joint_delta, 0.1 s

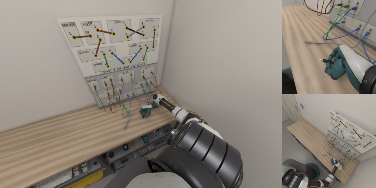R joints 0 47 75 93 -63 -31, 379 -411 29, -15 50 -86, 96 26 -2, 0, tips 18 35 106, 19 55 107, 7 44 63, -10 41 57, -22 41 51. Torso joints 462. Base. Head -44 43. Camera 50 -64 750, 53 -51 -68, -70 -72 0

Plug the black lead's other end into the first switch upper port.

R467544600441515690500t500508496i501492496m500501500r500501499l501500500 B500500500
